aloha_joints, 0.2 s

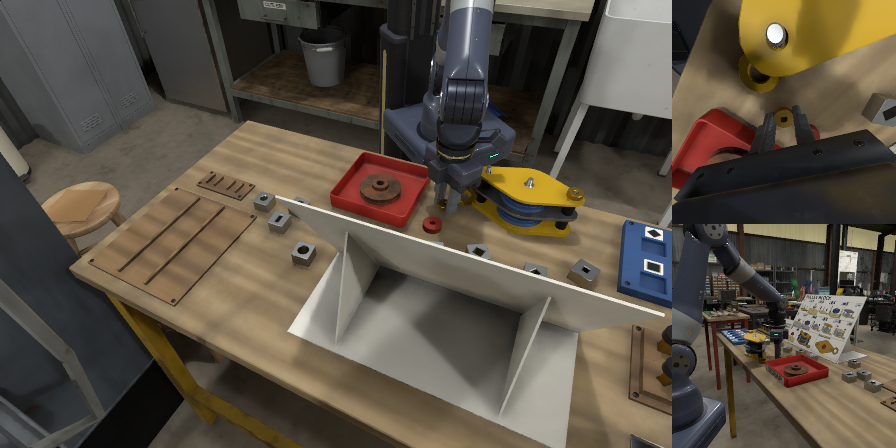R joints 33 26 97 0 57 49, 396 -221 24, 0 0 -100, 99 12 0, 26. Torso joints 380. Camera 916 -630 607, -67 22 -70, 36 93 -6
[0.583, 0.457, 1.685, -0.001, 0.993, 0.863, 0.24, 0.380]

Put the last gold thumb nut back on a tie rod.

[0.584, 0.408, 1.646, -0.001, 1.081, 0.862, 0.00, 0.380]
